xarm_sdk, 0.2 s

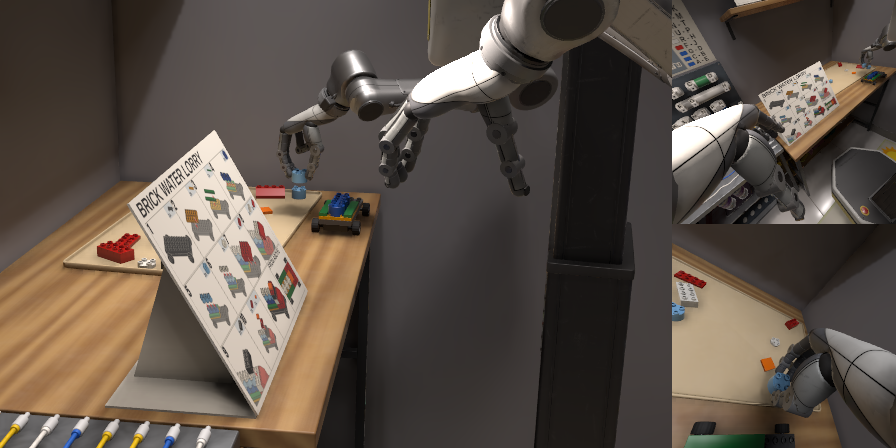R 463 -375 100, 2 -1 -100, 96 -28 2, 23, tips 15 30 134, 26 69 135, 5 68 135, -11 46 61. L 30 500 345, -7 -33 -94, -98 19 0, 104, tips 9 10 133, 25 -112 135, 6 -113 135, -11 -113 131. Base. Camera -87 1430 578, 24 -92 -30, -97 -26 2
right.set_servo_cartesian([463.0, -375.1, 99.9, 179.0, 0.2, 73.8])
right.set_gripper_position(185)
right.move_thumb(15.2, 29.7, 133.7)
right.move_index(25.6, 69.0, 135.1)
right.move_middle(5.2, 67.9, 134.9)
right.move_ring(-10.7, 46.3, 60.5)
left.set_servo_cartesian([29.8, 499.8, 345.2, 179.8, -19.9, -101.1])
left.set_gripper_position(850)
left.move_thumb(8.8, 9.9, 133.1)
left.move_index(24.9, -112.5, 134.8)
left.move_middle(6.5, -112.6, 135.3)
left.move_ring(-11.4, -113.2, 131.3)
base.move(0.0, 0.0, 0.0)

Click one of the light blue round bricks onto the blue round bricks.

right.set_servo_cartesian([415.5, -341.0, 103.7, 179.6, 0.1, 72.6])
right.set_gripper_position(65)
right.move_thumb(18.6, 65.1, 119.4)
right.move_index(22.7, 50.0, 128.0)
right.move_middle(5.5, 50.8, 126.8)
left.set_servo_cartesian([30.0, 499.7, 345.2, 179.8, -19.9, -101.1])
base.move(0.2, 0.0, 0.0)
